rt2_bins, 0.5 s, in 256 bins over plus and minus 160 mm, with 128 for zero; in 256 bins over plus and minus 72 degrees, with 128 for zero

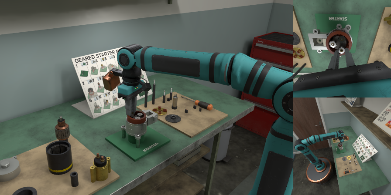R 596 18 142, 0 0 -100, -8 100 0, 20. Base. Camera 8 739 654, 52 -73 -44, -80 -59 4

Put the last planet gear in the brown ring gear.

0 128 128 128 128 128 128 175 128 128 128
